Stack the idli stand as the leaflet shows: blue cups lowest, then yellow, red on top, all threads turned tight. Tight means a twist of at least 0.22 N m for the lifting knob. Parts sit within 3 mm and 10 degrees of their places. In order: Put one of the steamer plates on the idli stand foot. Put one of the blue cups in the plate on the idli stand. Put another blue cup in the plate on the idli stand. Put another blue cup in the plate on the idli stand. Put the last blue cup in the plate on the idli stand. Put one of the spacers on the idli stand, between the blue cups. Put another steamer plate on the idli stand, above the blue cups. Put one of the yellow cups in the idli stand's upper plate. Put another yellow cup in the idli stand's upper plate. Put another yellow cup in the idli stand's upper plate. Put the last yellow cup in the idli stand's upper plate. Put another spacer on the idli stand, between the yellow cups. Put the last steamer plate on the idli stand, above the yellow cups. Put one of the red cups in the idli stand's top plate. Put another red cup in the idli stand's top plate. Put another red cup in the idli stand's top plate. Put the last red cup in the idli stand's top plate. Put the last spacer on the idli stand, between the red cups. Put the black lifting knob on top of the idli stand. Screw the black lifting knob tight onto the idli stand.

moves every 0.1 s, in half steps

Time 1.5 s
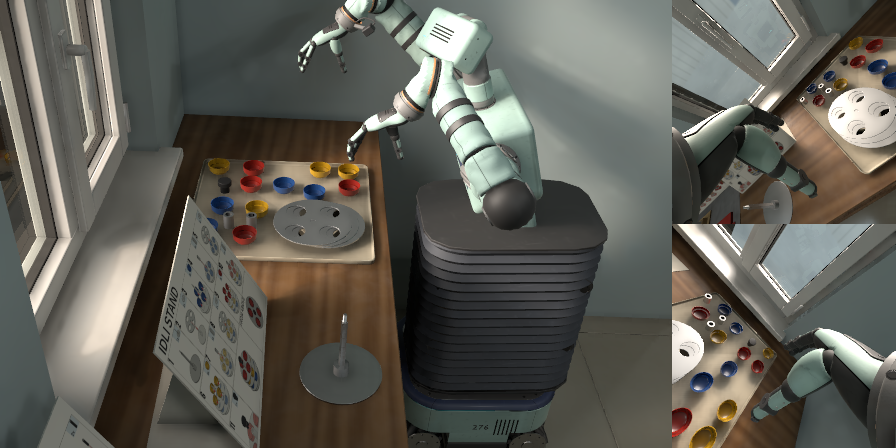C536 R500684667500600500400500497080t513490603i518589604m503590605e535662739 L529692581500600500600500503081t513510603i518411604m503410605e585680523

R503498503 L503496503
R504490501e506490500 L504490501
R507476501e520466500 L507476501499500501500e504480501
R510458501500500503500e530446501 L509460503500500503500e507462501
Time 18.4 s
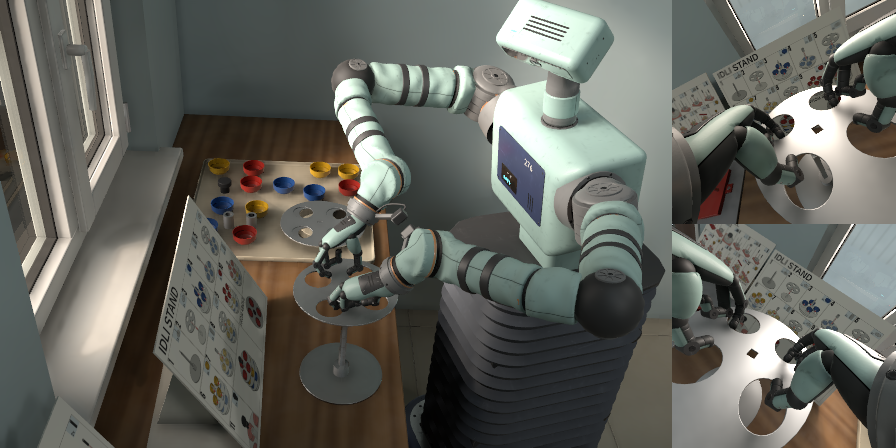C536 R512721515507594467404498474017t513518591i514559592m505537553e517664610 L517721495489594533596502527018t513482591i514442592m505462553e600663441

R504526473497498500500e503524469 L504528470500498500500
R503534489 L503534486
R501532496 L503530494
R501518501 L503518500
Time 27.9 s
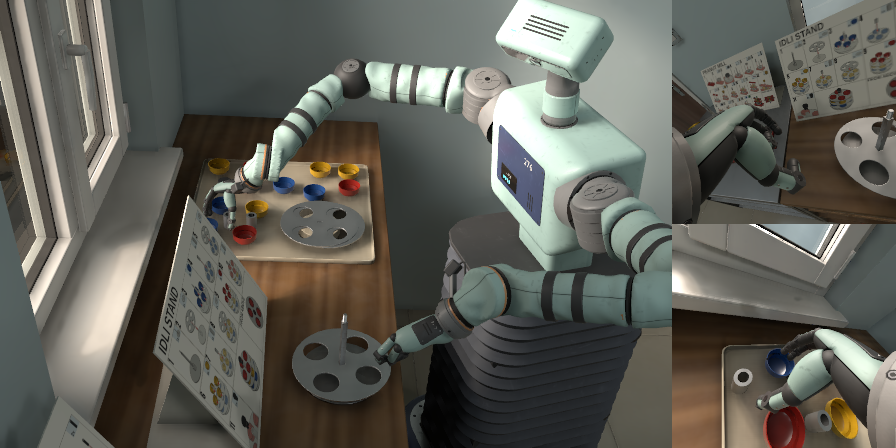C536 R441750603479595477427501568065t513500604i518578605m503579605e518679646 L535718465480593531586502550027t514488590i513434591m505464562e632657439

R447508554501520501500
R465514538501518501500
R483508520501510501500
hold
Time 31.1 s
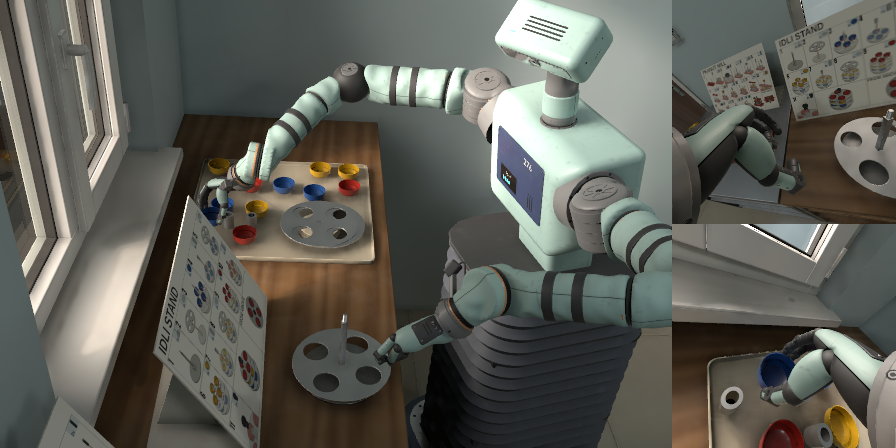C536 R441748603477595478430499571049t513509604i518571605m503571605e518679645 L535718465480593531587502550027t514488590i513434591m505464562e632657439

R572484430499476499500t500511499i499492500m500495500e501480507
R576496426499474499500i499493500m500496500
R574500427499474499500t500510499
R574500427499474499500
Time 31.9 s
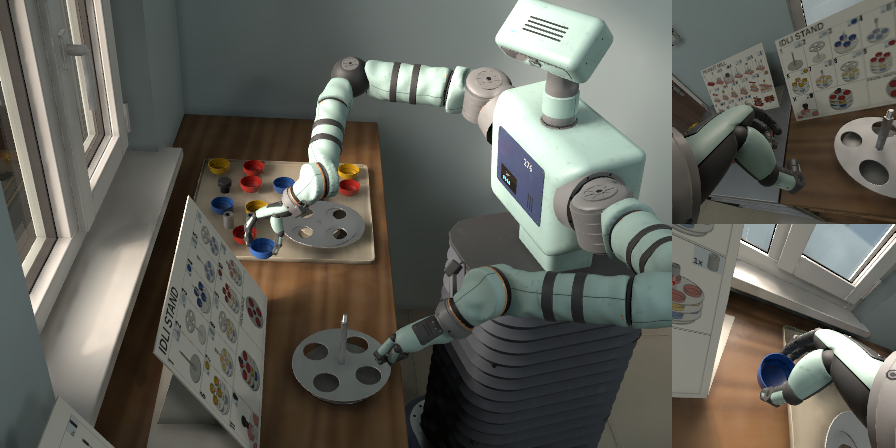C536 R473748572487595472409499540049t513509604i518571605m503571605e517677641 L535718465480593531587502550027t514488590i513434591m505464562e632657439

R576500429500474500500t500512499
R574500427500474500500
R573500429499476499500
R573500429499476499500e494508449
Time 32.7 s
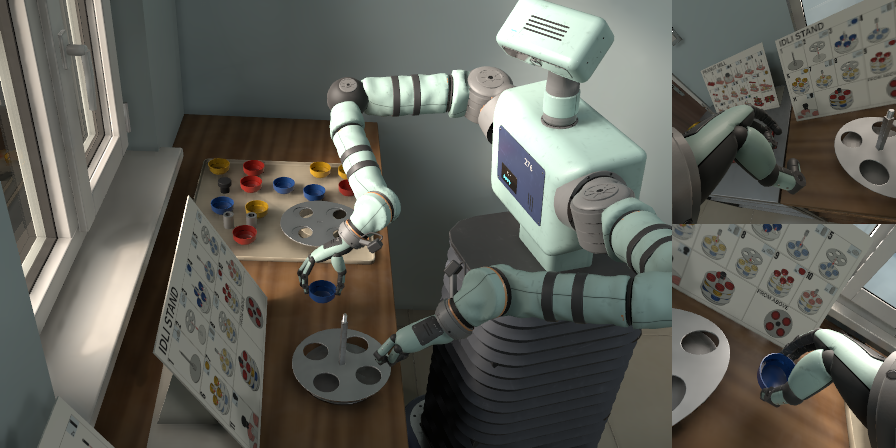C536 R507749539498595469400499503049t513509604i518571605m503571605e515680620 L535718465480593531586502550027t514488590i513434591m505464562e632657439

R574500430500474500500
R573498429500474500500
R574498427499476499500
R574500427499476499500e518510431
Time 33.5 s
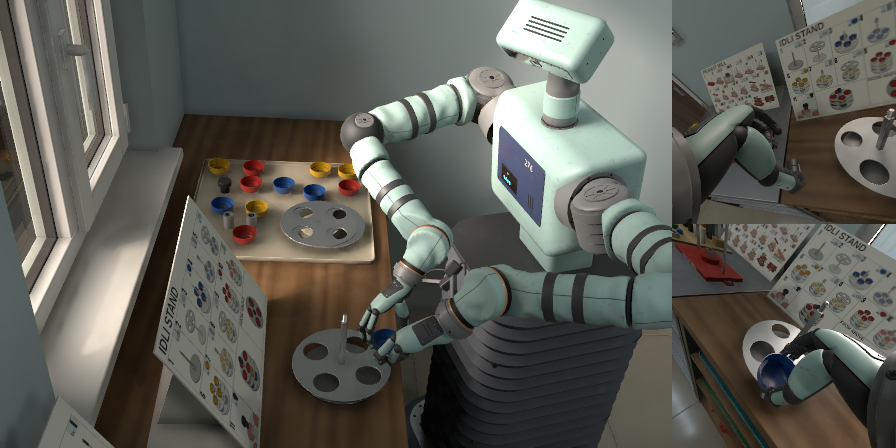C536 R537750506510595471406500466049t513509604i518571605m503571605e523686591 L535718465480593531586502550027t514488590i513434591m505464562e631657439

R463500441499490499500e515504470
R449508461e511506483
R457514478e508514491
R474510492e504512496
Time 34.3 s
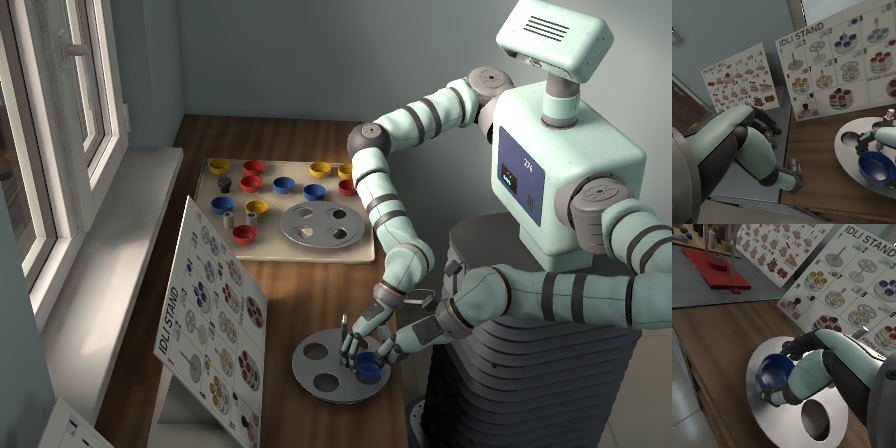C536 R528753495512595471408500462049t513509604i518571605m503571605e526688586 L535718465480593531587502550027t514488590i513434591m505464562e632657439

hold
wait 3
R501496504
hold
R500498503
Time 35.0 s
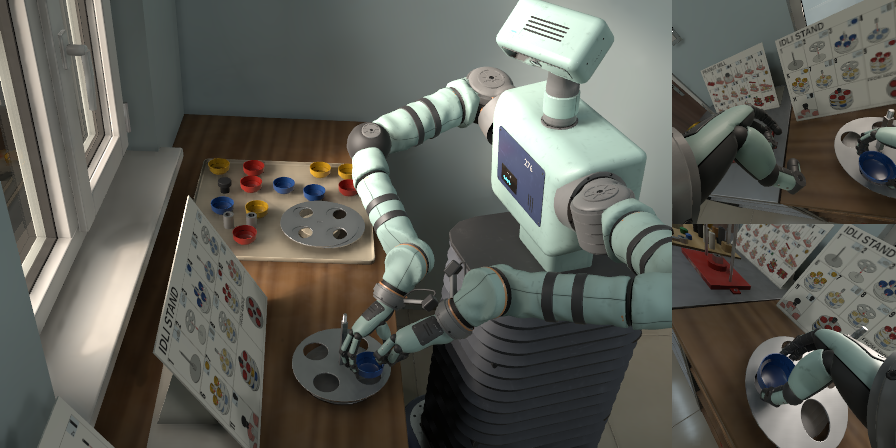C536 R528753495512595471408500462049t513509604i518571605m503571605e526688586 L535718465480593531587502550027t514488590i513434591m505464562e632657439

hold
hold
R501504501504500501500
R503512500508500500500
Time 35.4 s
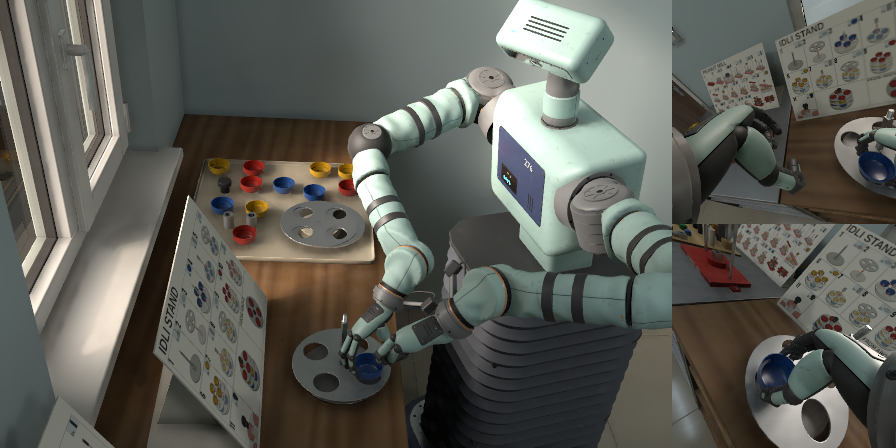C536 R527754495511595473408500462049t513509604i518571605m503571605e526688585 L535718465480593531587502550027t514488590i513434591m505464562e632657439

R503514500506500500500
R501514501t500508500i500494500m501497500
R501508501t500503500i500498500m500499500
R501502501t500499500i500501500m500501500
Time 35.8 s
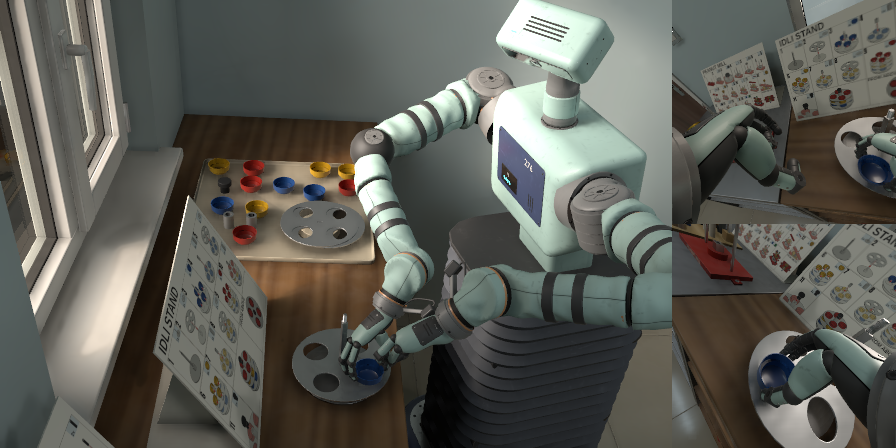C536 R527758495511596475408501462050t513508604i518571605m503571605e528690584 L535718465480593531586502550027t514488590i513434591m505464562e631657439

Rt500499500i500502500
Rt500498500i500502500m500502500
Rt500498500i500503500m500503500
R500494503t500494500i500505500m500507500
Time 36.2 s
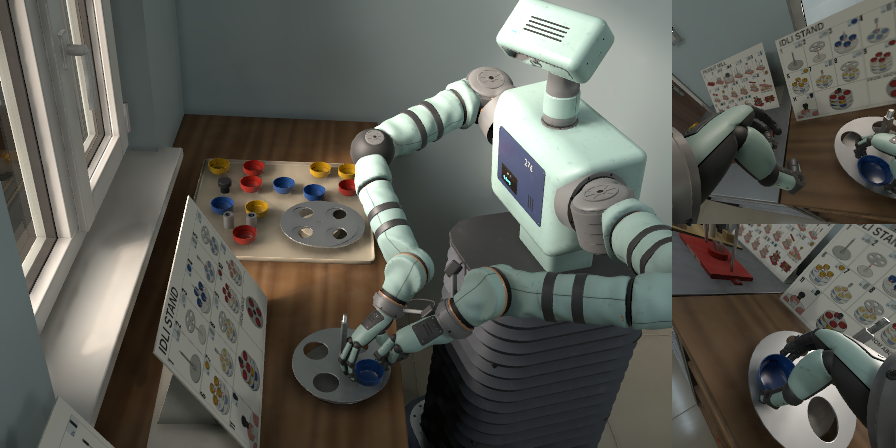C536 R528758495511596475408501462055t513506604i518574605m503573605e528690584 L535718465480593531587502550027t514488590i513434591m505464562e631657439

R500480503t500495500i500504500m500507500
R504466504t500497500i500501500m500505500
R521460513t500497500i500502500
R538464524e492472506
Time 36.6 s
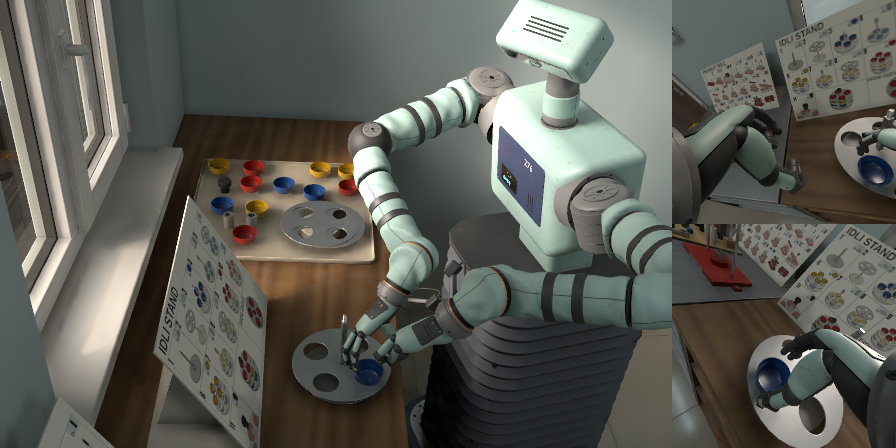C536 R530751497511596475408501462064t512501604i518577605m503579605e526687585 L535718465480593531587502550027t514488590i513434591m505464562e631657439

R550478546501502501500
R549490570503506500500m500499500
R515496588504510499500
R474498595507514499500
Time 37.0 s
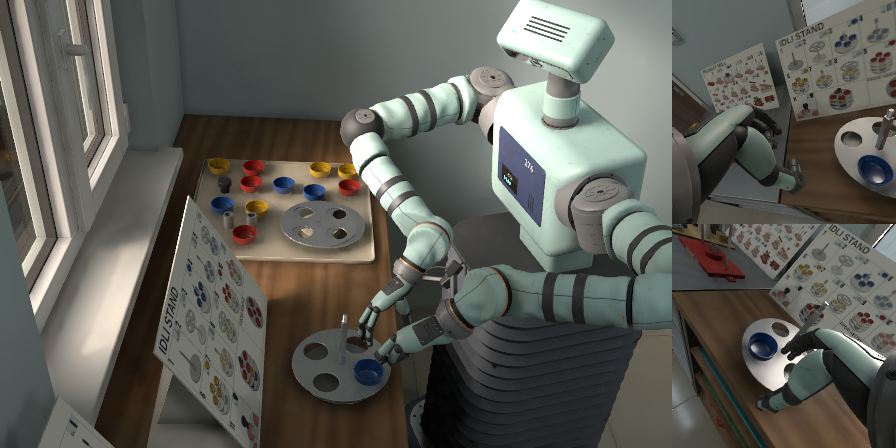C536 R535749512509597476406501467066t512500604i518578605m503579605e522683592 L535718465480593531587502550027t514488590i513434591m505464562e631657439

R449500595507514499500e472482571
R439500591506514500500e477480575
R436498588507514501500e481482577
R436498588508514500500e485484578
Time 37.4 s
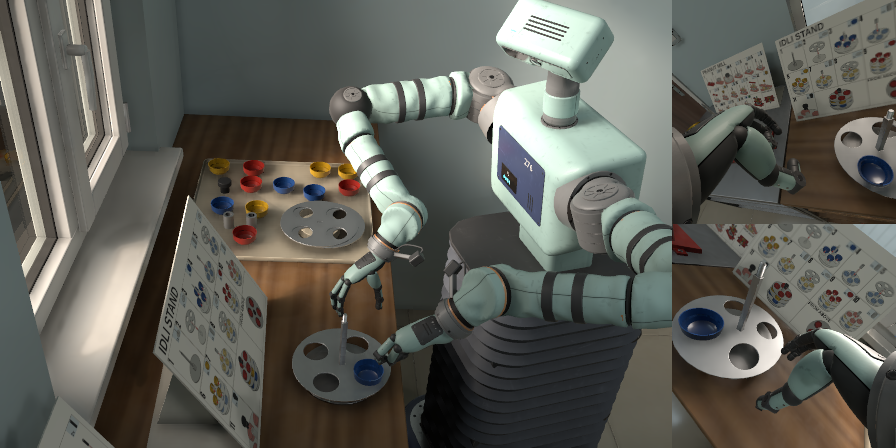C536 R521750531507598479403502477066t512500604i518578605m503578605e516679609 L535718465480593531587502550027t514488590i513434591m505464562e632657439

R436498588507514499500e489484576
R436498588506514500500e495484576
R436498588506514500500
R436498588507514501500
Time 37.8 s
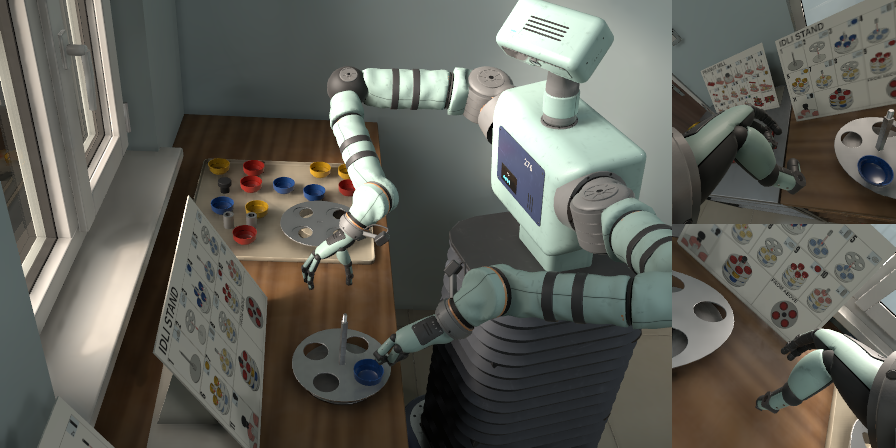C536 R506750550505598482401503487066t512500604i518578605m503578605e515676626 L535718465480593531587502550027t514488590i513434591m505464562e632657439

R437498587507514501500
R437496584506514500500
R436496585506514500500e512484556
R436498588506514500500e515484554
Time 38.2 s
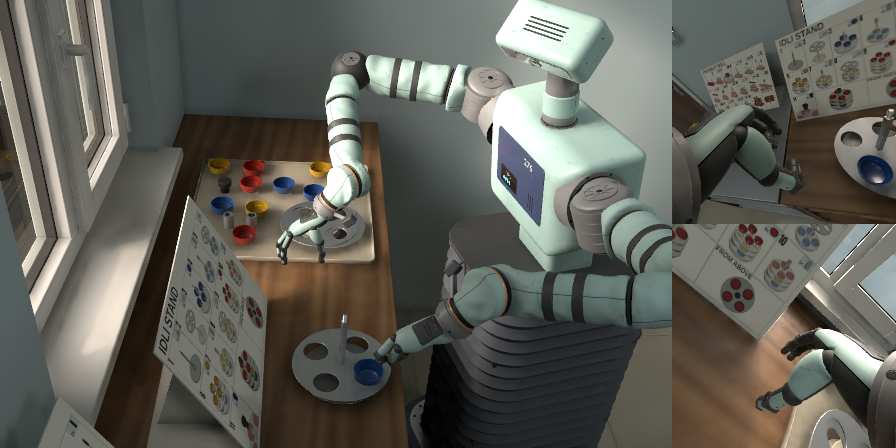C536 R493750566504599486400503497066t512500604i518578605m503578605e517673641 L535718465480593531587502550027t514488590i513434591m505464562e632657439

R437498587506514500500e516490549
R437496587507514501500e516492544
R437498587507514501500e516494541
R436498585504514501500e514496534
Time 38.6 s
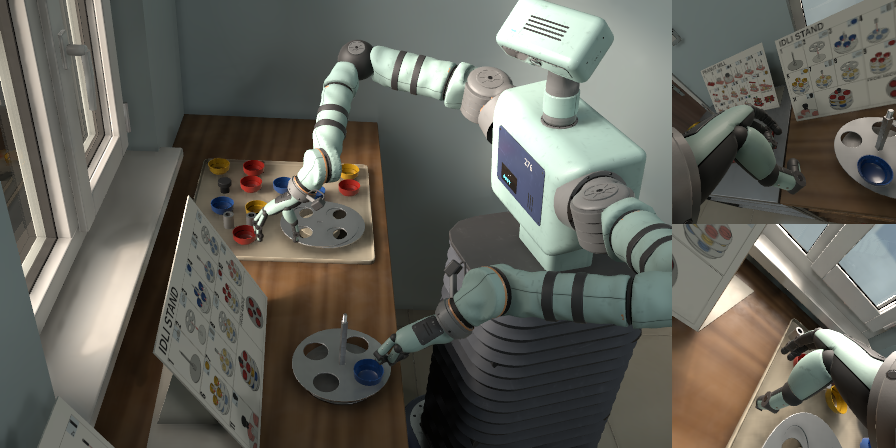C536 R477750588502599490400503509066t512500604i518578605m503578605e520671652 L535718465480593531587502550027t514488590i513434591m505464562e632657439

R436496585504514501500e512496525
R437496587507514501500
R437496587507514501500
R436498585504514501500
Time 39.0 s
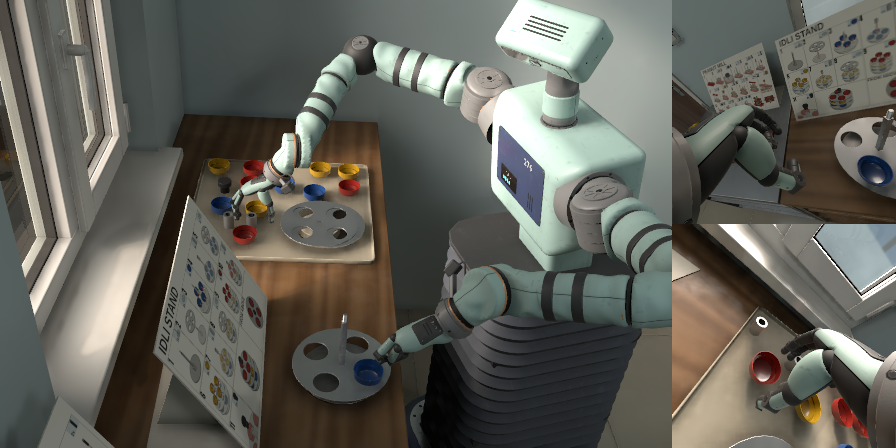C536 R462750606502600494402503519066t512500604i518578605m503578605e523670658 L535718465480593531587502550027t514488590i513434591m505464562e632657439

R437498587504514501500
R439496585507514501500
R437498584507514501500
R440502581504512501500e493512487
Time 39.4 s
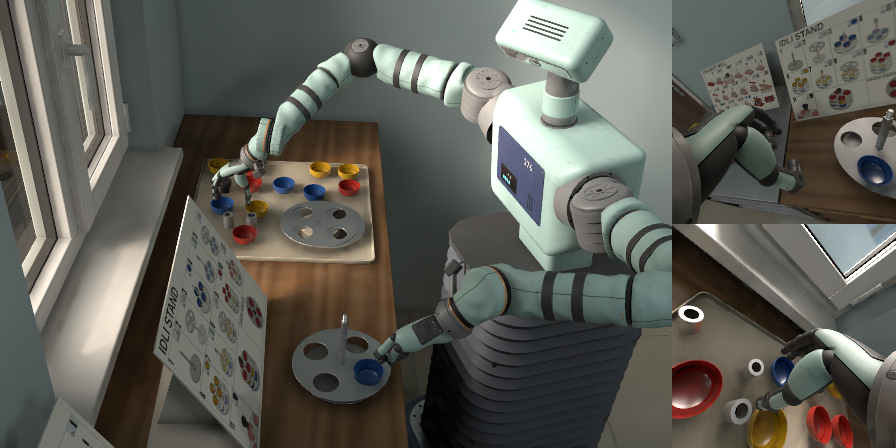C536 R447750625501600498404502529066t512500604i518578605m503578605e524672659 L535718465480593531587502550027t514488590i513434591m505464562e632657439

R451510564503510503500
R468514544506510503500
R486510523
R497500506
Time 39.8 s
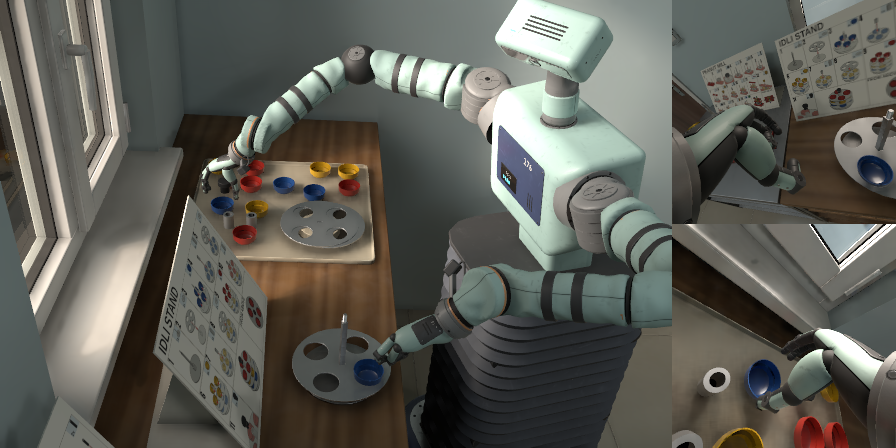C536 R441753633501600500406500535066t512500604i518578605m503578605e522675657 L535718465480593531587502550027t514488590i513434591m505464562e632657439

hold
hold
hold
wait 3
R501498499
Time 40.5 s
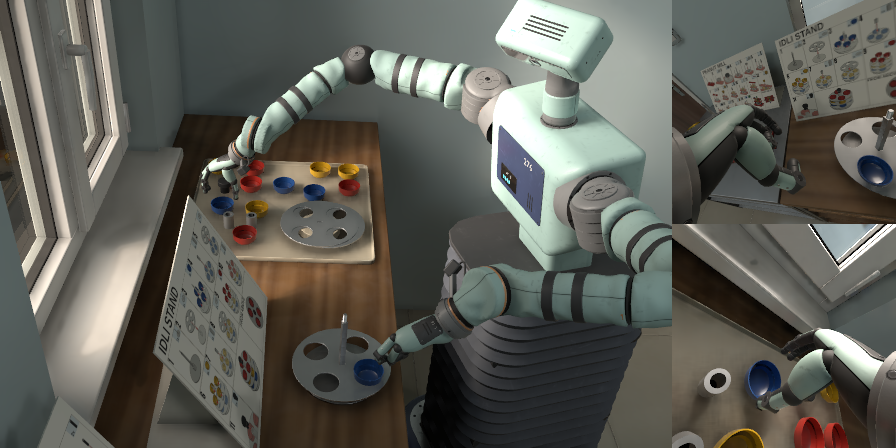C536 R440753633500600500406500534066t512500604i518578605m503578605e522675657 L535718465480593531587502550027t514488590i513434591m505464562e632657439

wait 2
R503496500
hold
R503500500
R504514501
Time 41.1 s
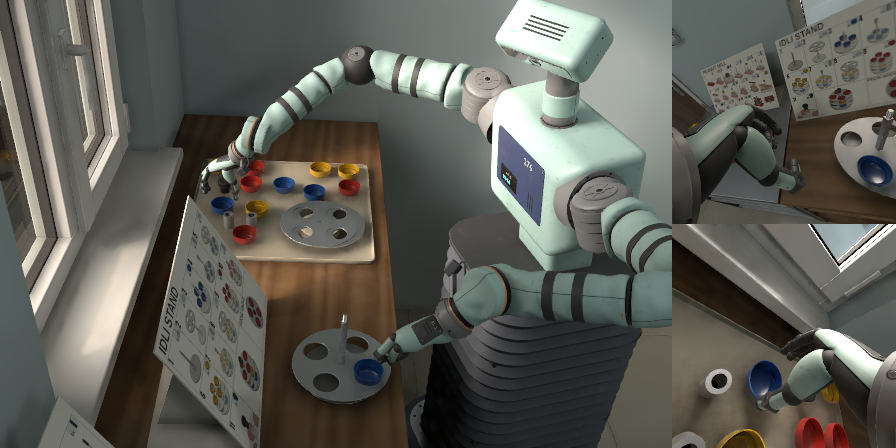C536 R440753633500600500406500534066t512500604i518578605m503578605e522675656 L535718465480593531587502550027t514488590i513434591m505464562e632657439

R506528503
R504532501499500501500
R503528503t500503500i500498500m500497500
R501516501t500505500i500495500m500495500
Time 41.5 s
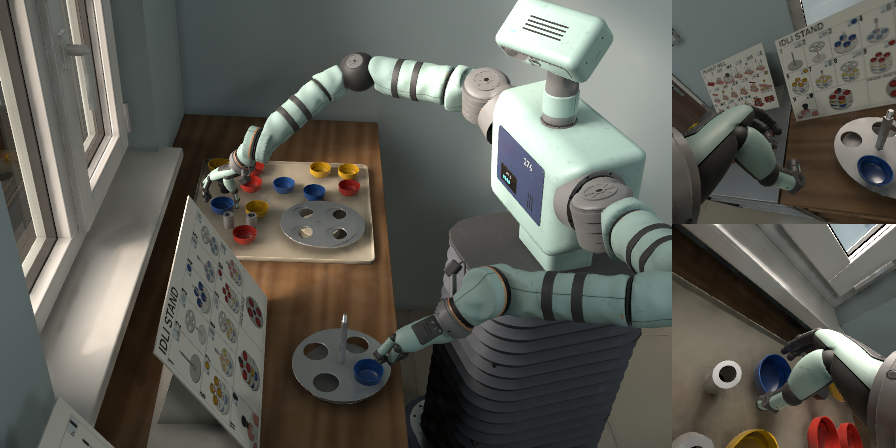C536 R441760633500600500406500534065t512500604i518578605m503578605e521680655 L535718465480593531587502550027t514488590i513434591m505464562e632657439

R503504500t500505500
R503498500500500500500t500505500i500495500m500495500
Rt500505500i500495500m500495500
Rt500505500
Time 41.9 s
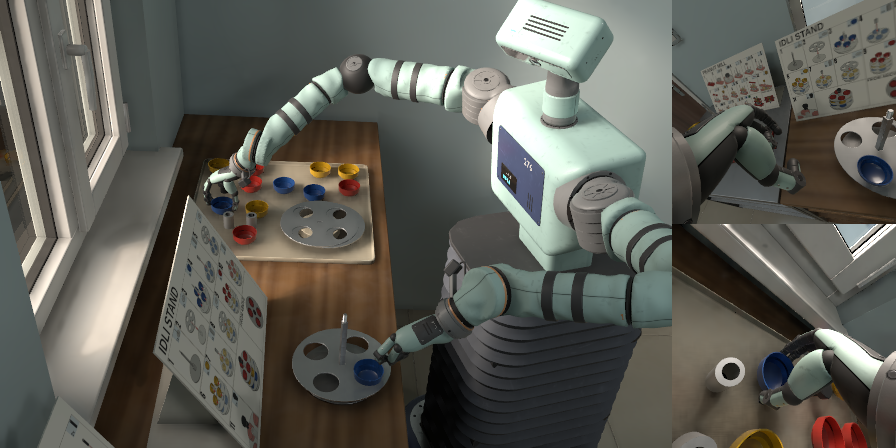C536 R441761633500600500406500534054t513506604i518572605m503572605e521680655 L535718465480593531587502550027t514488590i513434591m505464562e632657439

Ri500498500m500499500
R501492501t500509500i500496500m500498500
R503486500t501514499i500493499m501496499
R504466496
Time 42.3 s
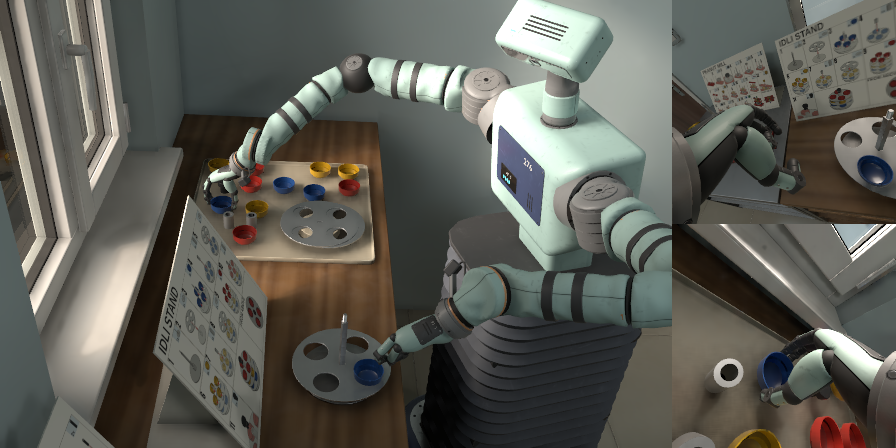C536 R441760633500600500406500534050t513508605i518571605m503572605e521680655 L535718465480593531587502550027t514488590i513434591m505464562e632657439

R508446489500498500500t501514499i500490499m500493499
R517440472500490500500
R524442453500480500500
R533452435500472500500i499491500e504466504
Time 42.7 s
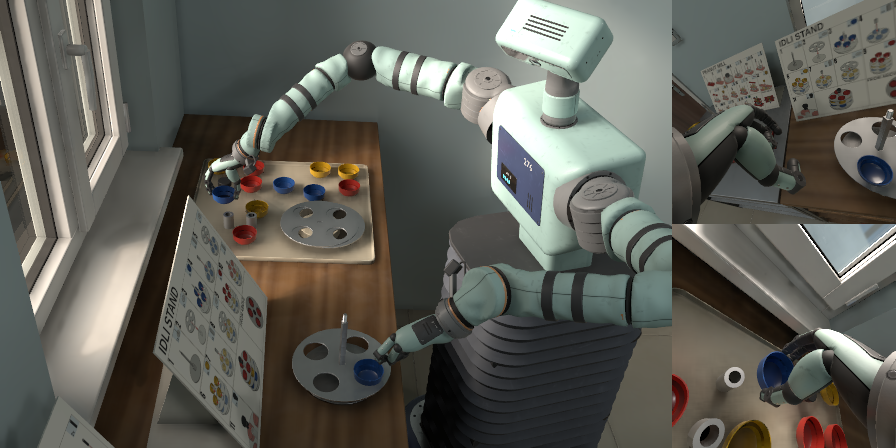C536 R444748627499600500404499527049t513508605i518570605m503570605e523672659 L535718465480593531587502550027t514488590i513434591m505464562e632657439

R540466419499466499500
R544478412499464499500
R544484409500462500500t500513499i500492500
R546486408499462499500i500492499
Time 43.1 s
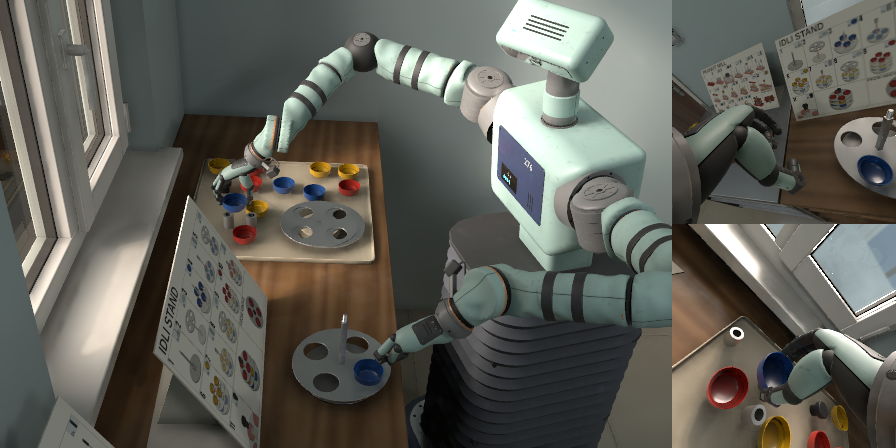C536 R453743608499600500400499501049t513508605i518570606m503570605e523668658 L535718465480593531587502550027t514488590i513434591m505464562e632657439

R546486408499462499500
R546486408500462500500t500514498i499491499e486490469
R546486408500464500500e484492465
R546486408499464499500t501514499i499492500
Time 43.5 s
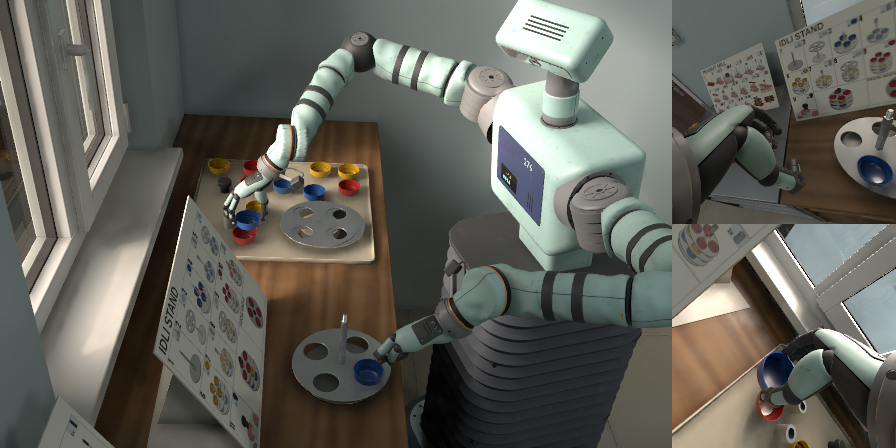C536 R463741588499600500404499473049t513508604i518570605m503570605e521666653 L535718465480593531587502550027t514488590i513434591m505464562e632657439

R546486408499462499500t501513499m501495499
R544484409500462500500t501511500i500493500
R544484409500464500500m501496500
R544486409499464499500
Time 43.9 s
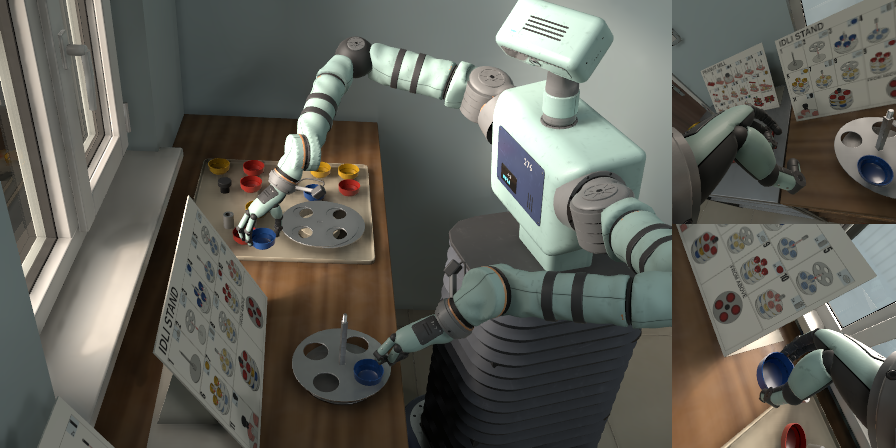C536 R473738567499600500415500447050t513507605i518570606m503570605e518666645 L535718465480593531586502550027t514488590i513434591m505464562e632657439

R546488410499464499500t500514498i500492499m500495499e485498444
R543490411500462500500t500515498
R543496411500462500500m500494499
R544500409497464500500
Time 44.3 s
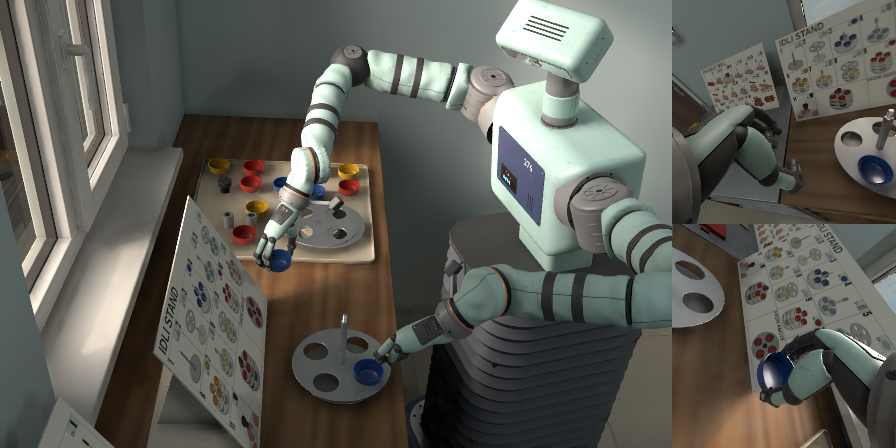C536 R483737547500600501434501425049t513508604i518570605m503570605e516667632 L535718465480593531586502550027t514488590i513434591m505464562e632657439

R543504408497464500500t501513499m501495499
R544510406497464500500t501511500i499493500
R544514406499464501500t501510500i499494500m500496500
R542516406500462500500
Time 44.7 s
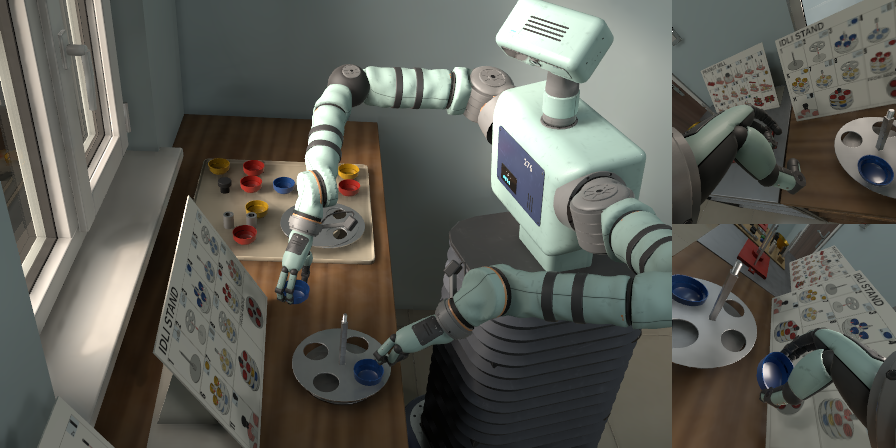C536 R493739526500600500457500410050t513508605i518570606m504570605e515672616 L535718465480593531586502550027t514488590i513434591m505464562e632657439

R542518406500464500500t501514499i500493500m500495500
R542520406497466500500t500515498i500491499
R543522408497466500500m501494499
R542526409499466501500
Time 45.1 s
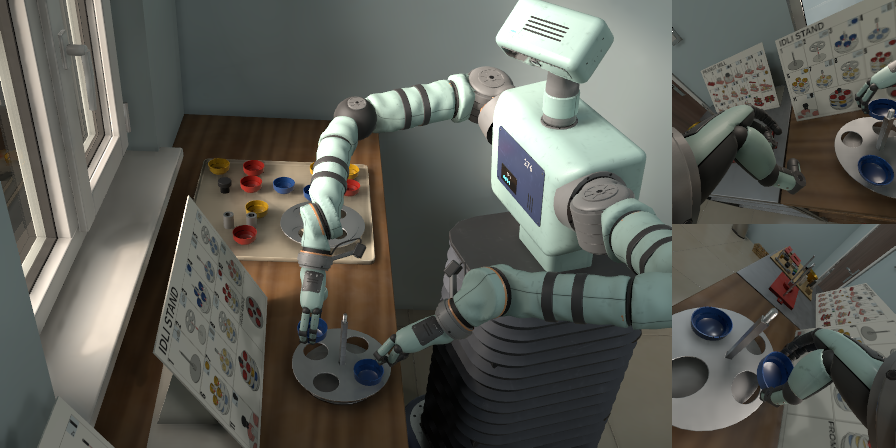C536 R502744505501600500483500401049t513508604i518570605m503571606e520682597 L535718465480593531586502550027t514488590i513434591m505464562e632657439

R536530415499468501500t501514499
R528534438499476501500t501513499i499492499m500495499
R519536466499484501500t501512499i499493499
R510522487499492501500t501511499i499494499m500496499
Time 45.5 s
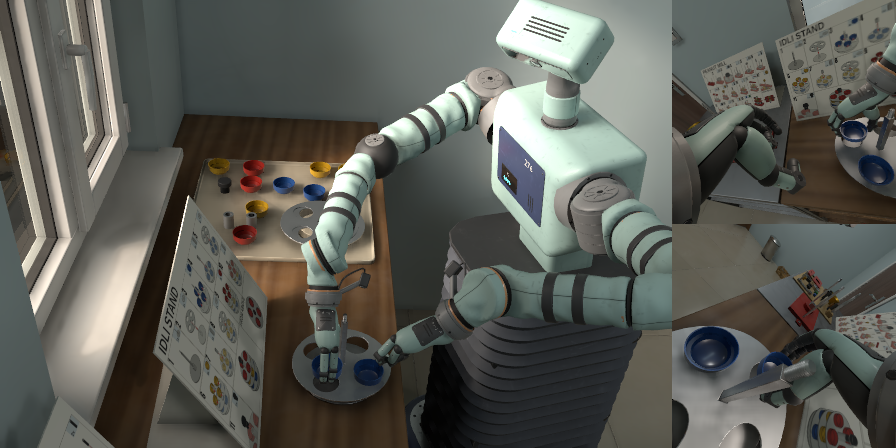C536 R508751491501600500502500400049t513508604i518570605m503570605e531693581 L535718465480593531586502550027t514488590i513434591m505464562e632657439

Ri500494500
R501498504499500501500t501510499
hold
R501496504
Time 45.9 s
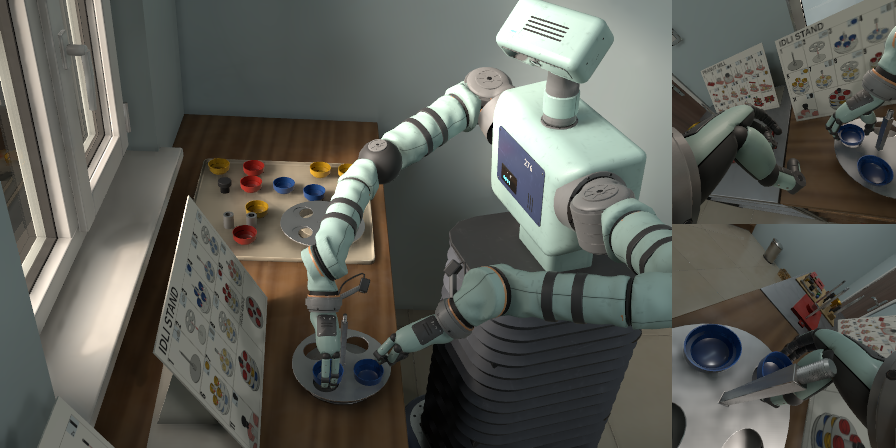C536 R509753490500600500504500400050t513508604i518570605m503570605e532694580 L535718465480593531587502550027t514488590i513434591m505464562e632657439

hold
hold
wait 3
R503494506t500510500i499494500
R504494507
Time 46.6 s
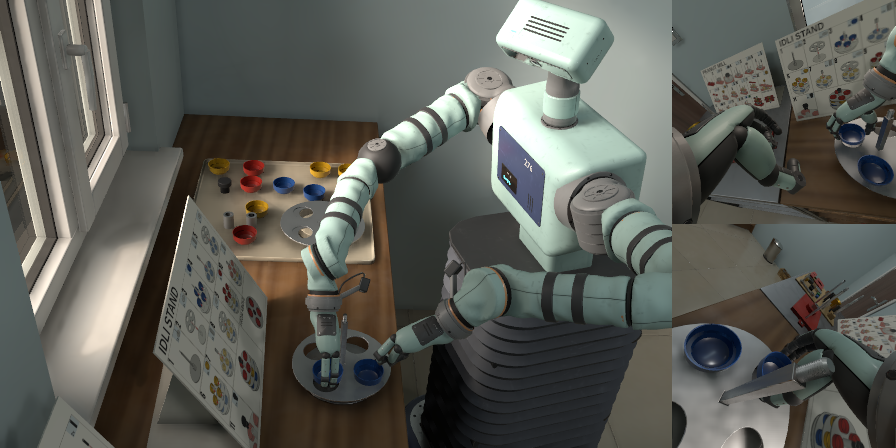C536 R509753490500600500504500400050t513508604i518570605m503570605e531694580 L535718465480593531587502550027t514488590i513434591m505464562e632657439

hold
Rt500512499i500493499
Rt500515498i500492499m500495499
R501498504i500491499
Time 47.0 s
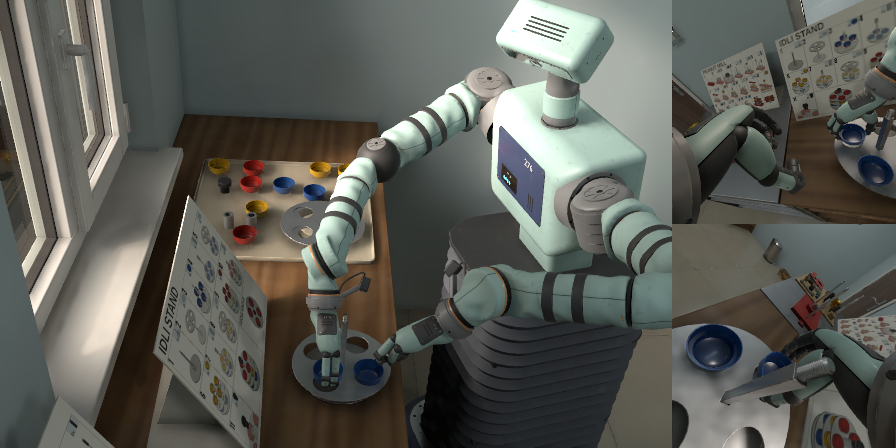C536 R509753490500600500504500400049t513508604i518570605m503570605e531694581 L535718465480593531587502550027t514488590i513434591m505464562e632657439

R500504503
R499512501t501513499i499492499
R500516500t501511500i499493500m501495500
R503516503t500508500i499495500m501496500
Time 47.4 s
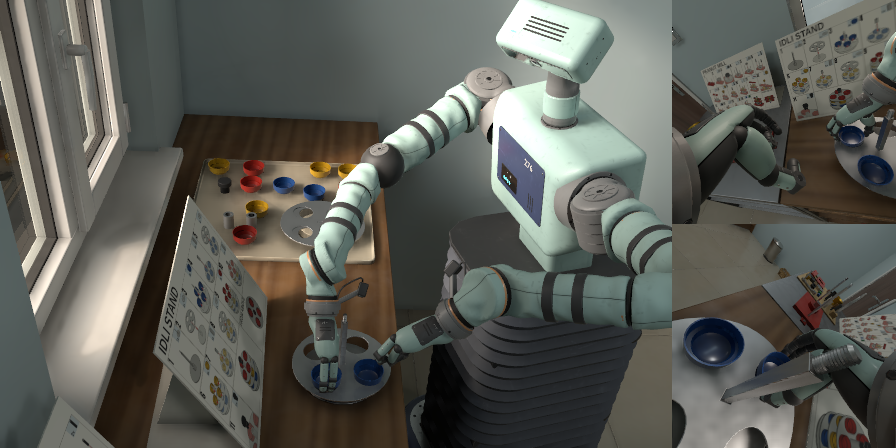C536 R508757490500600500504500400049t513508604i518570605m503570605e533696579 L535718465480593531587502550027t514488590i513434591m505464562e632657439

R501510504t500503500i500498500m500499500
Rt500500499i501500500m500501500
Rt500499500i500501500
R504496504t500499500i500502500m500502500
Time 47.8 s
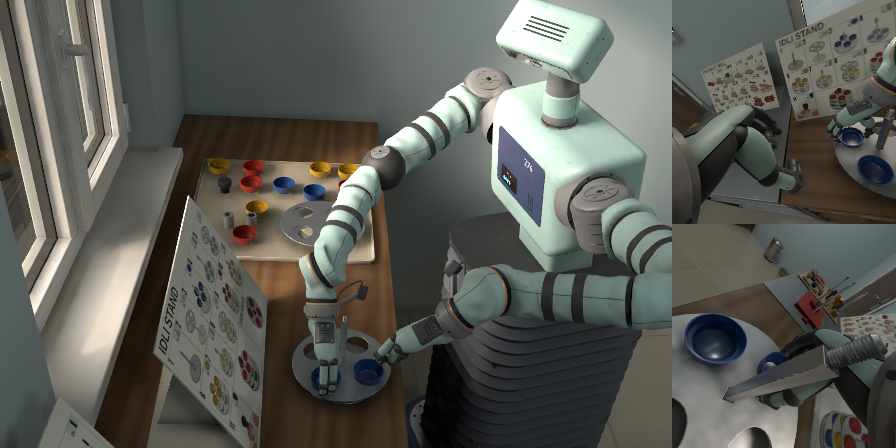C536 R508758490500600500504500400053t513506604i518571605m503572605e534697578 L535718465480593531587502550027t514488590i513434591m505464562e632657439

Rt500498500i500503500m500503500
R501494504t500495500i500505500m500505500
R501480504i500505500
R503466503t500497500m500503500
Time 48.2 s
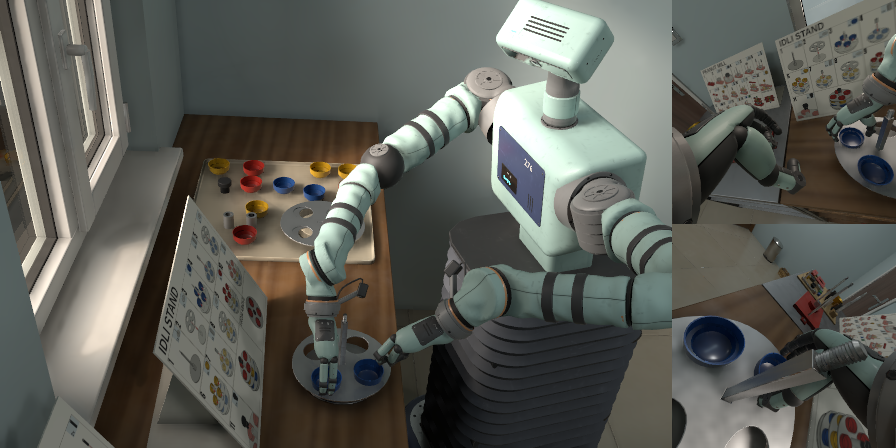C536 R508756490500600500504500400062t512502604i518576605m503576605e533696579 L535718465480593531587502550027t514488590i513434591m505464562e632657439

R504474504
R503488506
hold
R503496503
R503494503t500498500i500502500m500502500
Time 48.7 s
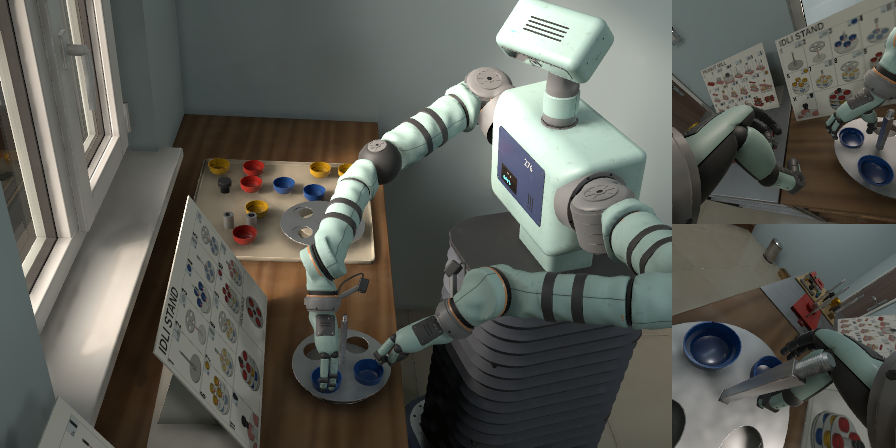C536 R508754490500600500504500400062t512502604i518577605m503577605e532694580 L535718465480593531587502550027t514488590i513434591m505464562e632657439

R500478511500502500500e489482509
R495458523499506499500t500499500e472468529
R485456547496516499500
R479464569496528499500
